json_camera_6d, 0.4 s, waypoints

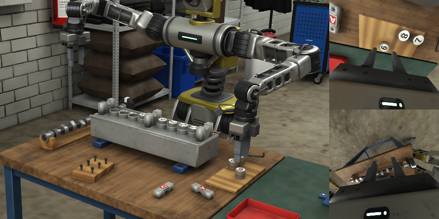R -353 -188 2151, -3 95 31, 66 -21 72, 40. L 238 144 1674, -4 95 32, 56 -25 79, 42. Base. Camera 738, 4 -95 -31
{"right": {"position": [-0.353, -0.188, 2.151], "rotation": [-0.749, -0.232, 0.621, 0.662, -0.213, 0.719], "gripper": 0.040}, "left": {"position": [0.238, 0.144, 1.674], "rotation": [-0.828, -0.209, 0.520, 0.559, -0.246, 0.791], "gripper": 0.042}, "base": [0.000, 0.000, 0.000]}

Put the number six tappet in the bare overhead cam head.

{"right": {"position": [-0.353, -0.188, 2.152], "rotation": [-0.749, -0.232, 0.620, 0.662, -0.214, 0.719], "gripper": 0.040}, "left": {"position": [0.238, 0.184, 1.687], "rotation": [-0.828, -0.206, 0.521, 0.559, -0.242, 0.793], "gripper": 0.042}, "base": [0.000, 0.000, 0.000]}
